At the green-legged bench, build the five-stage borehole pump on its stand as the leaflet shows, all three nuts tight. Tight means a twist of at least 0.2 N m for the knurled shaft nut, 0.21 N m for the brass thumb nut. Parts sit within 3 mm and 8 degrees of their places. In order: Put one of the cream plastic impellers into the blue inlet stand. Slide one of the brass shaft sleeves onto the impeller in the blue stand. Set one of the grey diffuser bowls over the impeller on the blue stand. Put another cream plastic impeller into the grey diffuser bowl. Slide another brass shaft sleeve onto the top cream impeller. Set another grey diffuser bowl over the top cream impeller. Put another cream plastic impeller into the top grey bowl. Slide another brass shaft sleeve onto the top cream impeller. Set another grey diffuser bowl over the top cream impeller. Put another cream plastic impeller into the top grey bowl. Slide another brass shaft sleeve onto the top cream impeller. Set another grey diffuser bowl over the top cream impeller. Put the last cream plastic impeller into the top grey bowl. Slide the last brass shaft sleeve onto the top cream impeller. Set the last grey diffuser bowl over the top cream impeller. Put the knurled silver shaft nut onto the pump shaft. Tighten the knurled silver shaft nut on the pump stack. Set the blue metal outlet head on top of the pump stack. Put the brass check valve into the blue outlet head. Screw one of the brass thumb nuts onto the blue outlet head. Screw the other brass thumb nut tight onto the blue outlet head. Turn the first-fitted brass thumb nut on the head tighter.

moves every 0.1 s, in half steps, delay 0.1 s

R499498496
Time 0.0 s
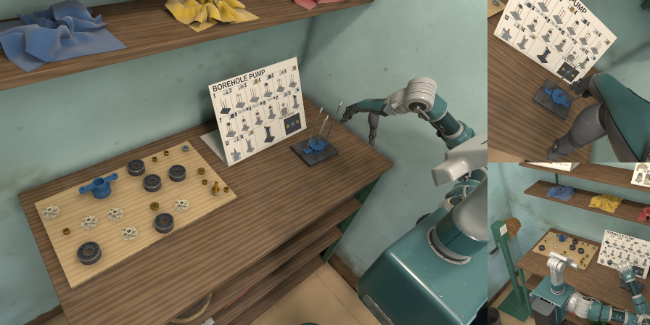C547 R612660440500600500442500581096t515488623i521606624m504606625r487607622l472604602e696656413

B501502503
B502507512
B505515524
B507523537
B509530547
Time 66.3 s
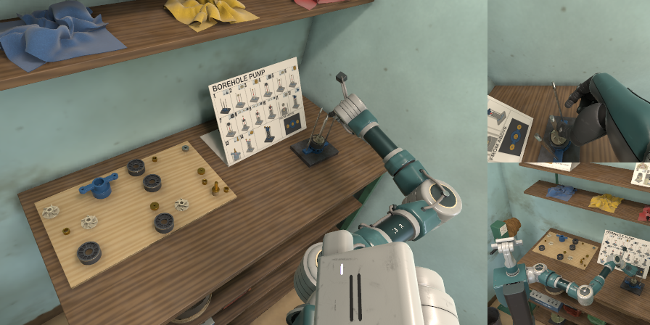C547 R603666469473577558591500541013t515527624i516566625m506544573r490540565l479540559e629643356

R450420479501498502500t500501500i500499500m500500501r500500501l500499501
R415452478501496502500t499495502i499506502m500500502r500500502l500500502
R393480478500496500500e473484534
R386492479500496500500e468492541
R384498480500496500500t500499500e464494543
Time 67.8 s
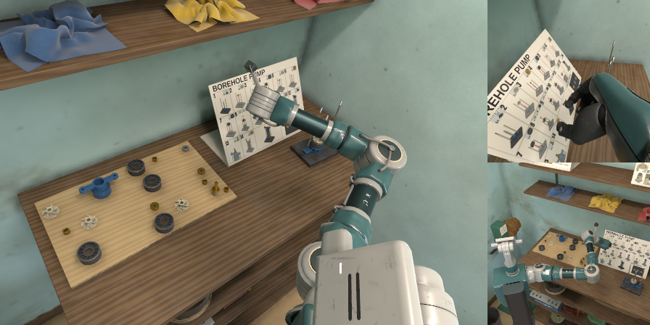C547 R530660455464577553583500557015t515526624i515568626m506544574r490540566l479539559e602636381

R408560482500482500500
R408562482500480500500
R407562484500480500500
R407560484500480500500
R408560482500482500500
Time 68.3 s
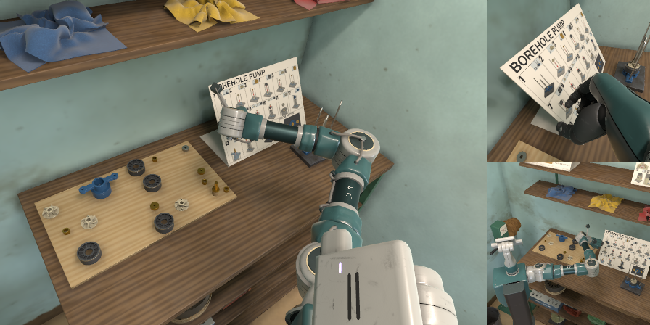C547 R505676451456577546572500569015t515526624i515568626m506544574r490540566l479539559e589638388

R408560482501482502500
R408560482501482502500
R410560481500480500500
R410560481500480500500
R410558481500480500500
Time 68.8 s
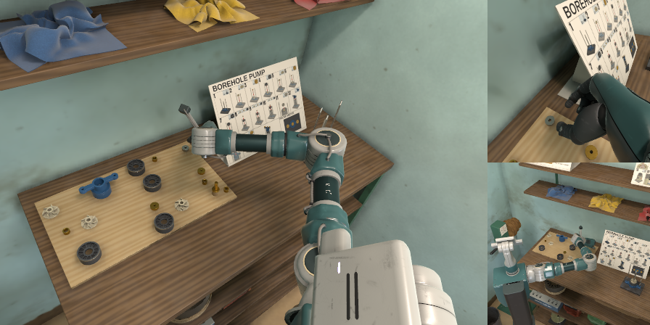C547 R481692447449577538560500580015t515526624i515568626m506544574r490540566l479539559e573643393

R411558483501482502500
R412556484501482502500
R418554485500484500500e430524499
R436542487500486500500e443518497
R456526490501490502500
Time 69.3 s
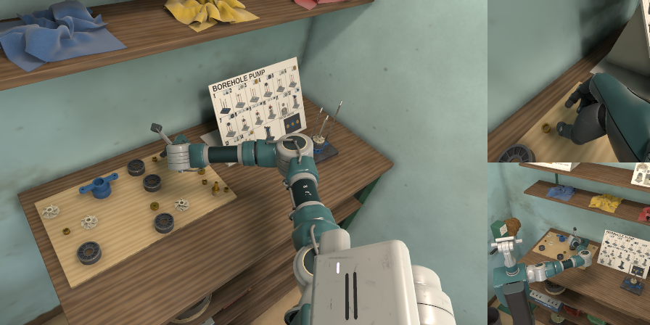C547 R458707444443577530546500589015t515526624i515568626m506544574r490540566l479539559e555650394

R481514491
hold
hold
R502498499
hold
hold
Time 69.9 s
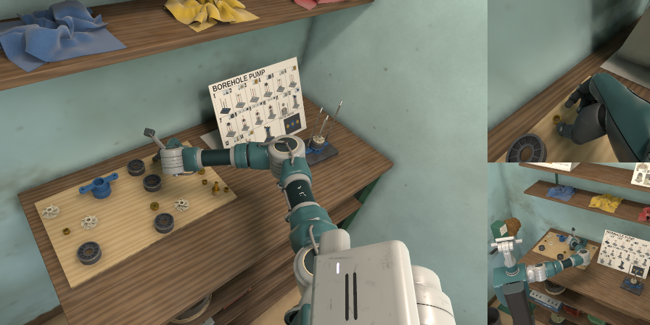C547 R454709443442576528544500590015t515526624i515568626m506544574r490540566l479539559e550652394

R494506502
R486516505
R480526507
R479532505
R488530504
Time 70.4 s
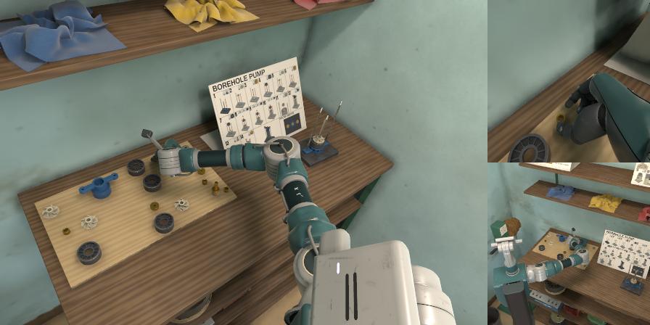C547 R451713444442576528543500590015t515526624i515568626m506544574r490540566l479539559e546654393

R494522499
R502510499500500500500
hold
hold
Rt500503500i500497500
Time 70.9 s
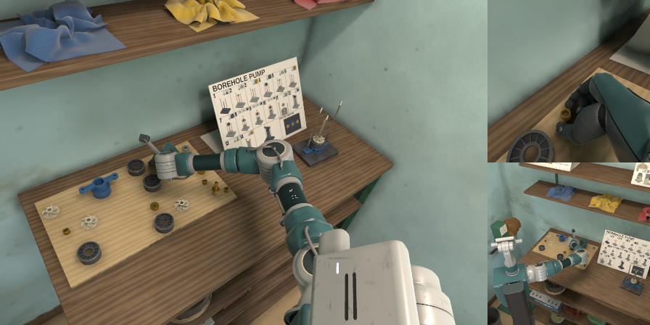C547 R449718445442577528543500590015t515526624i515568626m506544574r490540566l479539559e543656393

Rt500506500i500495500
Ri500494500
Rt499506500i500494500
Rt499505500i500494500
Rt499505500i501494500
Rt500504499i501496499
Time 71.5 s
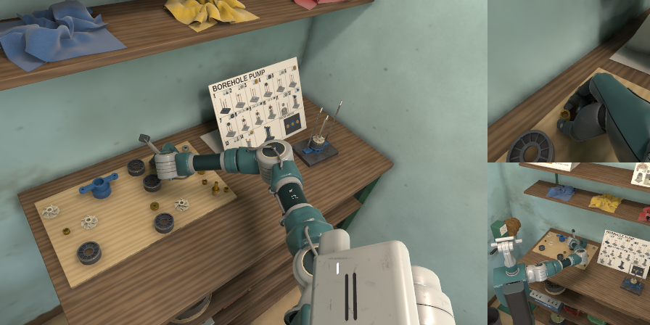C547 R449718445442577528543500590006t516531625i515561626m506544574r490540566l479539559e543656393

Rt500508497i501492497m500500499r500500498l500500499
Rt500511496i501490496m500500497r500500497l501500497
Rt500508498i501494498
Rt500506498i501496498m500500497r500500497
Rm500500497r500500497l500500498
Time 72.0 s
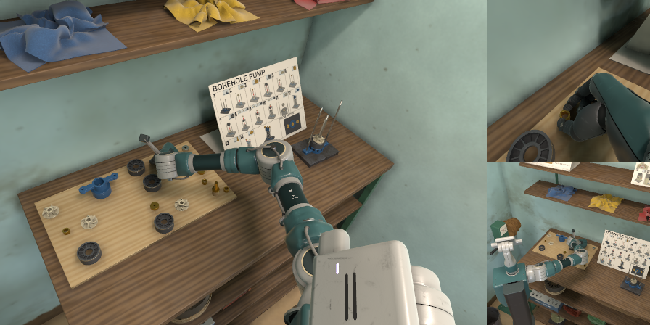C547 R449718445442577528543500590005t516532625i516559626m506544572r490540563l479539557e543656393

Rm500500497l500500498
Rm500500497r500501498l500501498
R502498496
R502494496
R502478496
R502456499
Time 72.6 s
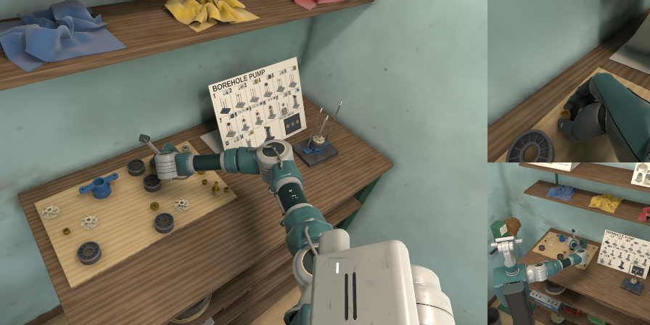C547 R449718445442577528543500590005t516532624i516560625m506544568r490541560l479540554e543656393

R506432498
R516414501
R536410506500504500500
R559416509500508500500
R577426514500510500500i501494499r500501499
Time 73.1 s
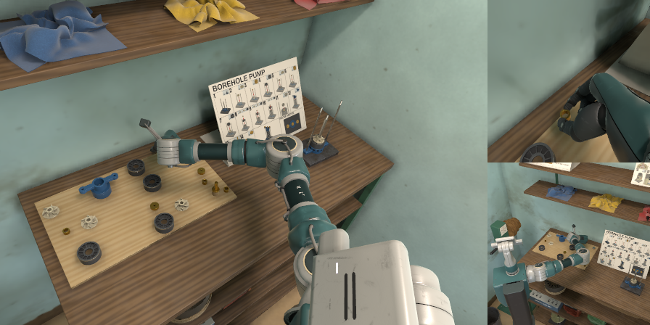C547 R452701446442577528544500590005t516532624i516560625m506544567r490541560l479540554e550651394

R588436516500510500500t501507498i501493498m500500499l500500499
R592438518500510500500t501508498i501491498m500500498r500501498
R593440516500512500500t501509498i501490497m500500497r500501498l500501498
R592440518500512500500t501508498i501492498r500501498
R593440516502512499500t501510497i501491497m500501498r499501498l500501498
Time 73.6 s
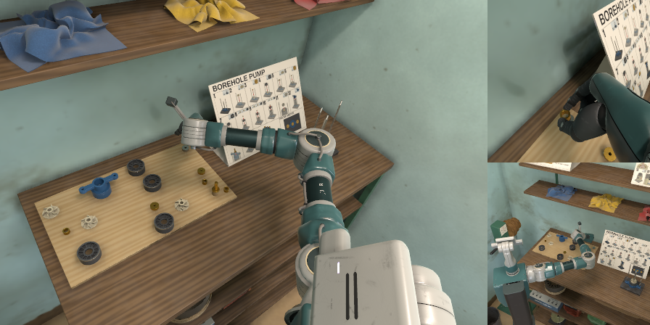C547 R474684450445577534553500585005t516532624i516560625m506544566r490542558l478541553e568644394

R593438516500512500500t501508498i501492498
R593440516500512500500t501505499i501495499
R593440519500512500500m500499501r500499501l501499501e563492482
R593440519500510500500m500499502r500499502l501499502
R593440516500510500500
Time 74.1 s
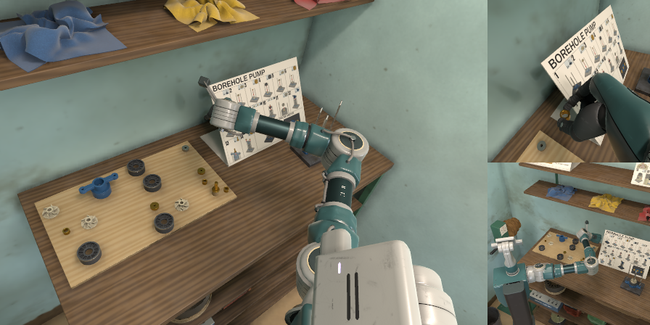C547 R498669455449577540561500579006t516532624i516560626m507545564r490543557l478541551e585640390

R593440516500512500500
R593440516500512500500
R594444518500512500500e547500476
R597454519502512499500e544500476
R597466519500510500500e543498474
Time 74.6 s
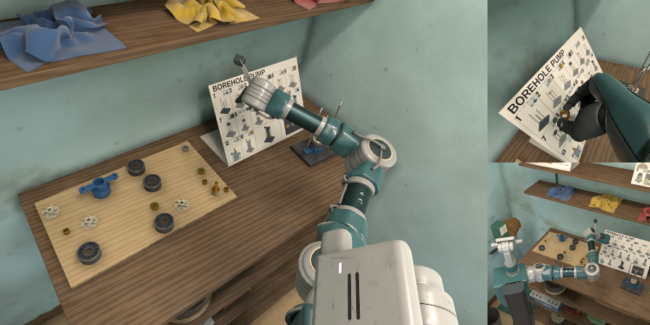C547 R522655460453577544569500573005t516532624i516560626m507544566r490542559l478541553e599638384

R600480519500510500500e547496469
R600492519500508500500e547504469
R600502519502508499500
R597510519502508499500
R597514519502508499500e539506465
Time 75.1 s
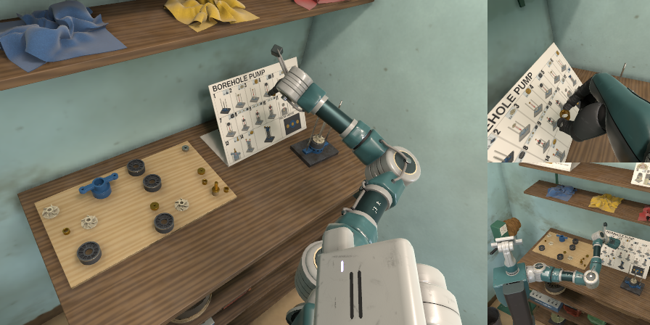C547 R548650466457577548574500567005t516532624i516560626m507544566r490542559l478541553e611638375

R597512519500506500500e535512467
R598512520500506500500e531512471
R597510519500508500500e527508473
R597514519500508500500e522510476
R596512520500508500500e518510480
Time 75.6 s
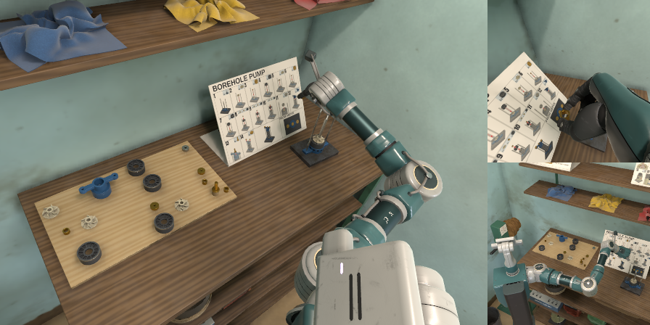C547 R574654471460577550578500562005t516532624i516560626m507544566r490542559l478541553e621640366

R593514519500508500500e514510482
R588510516502506499500e512506486
R571508513502504499500e507508493
R550506508502504499500
R522504504
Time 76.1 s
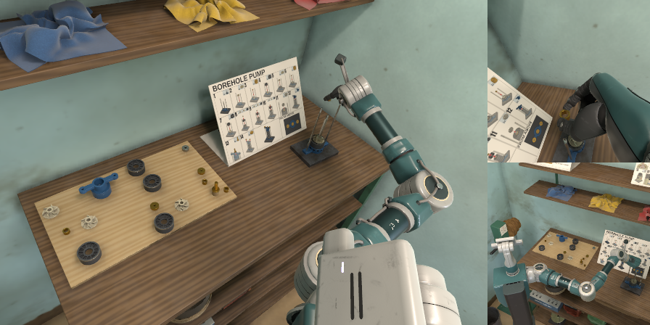C547 R597657476463576553582500558005t516532624i516560626m507544566r490542559l478541553e625642361

hold
R496498498
hold
R498502497
R499516498
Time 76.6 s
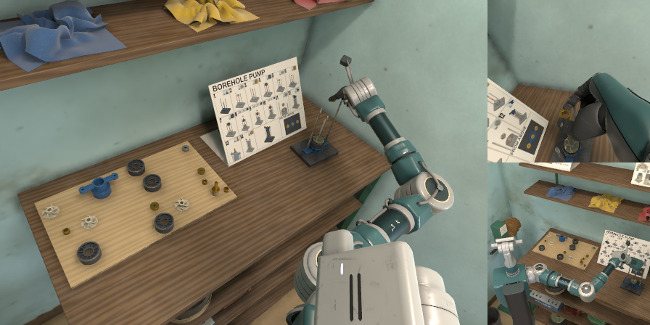C547 R600658477464576553582499557005t516532624i516560626m507544566r490542559l478541553e626642361

R499534498498500501500
R499550498
R499556498e498526501
R498546497
R498532497
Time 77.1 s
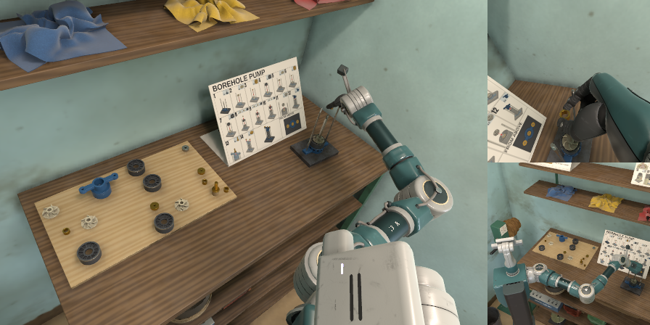C547 R601668477463577553582500557005t516532624i516560626m507544566r490542559l478541553e626646360

R498522497
R498518497
R498518497
R496518498
R496524498
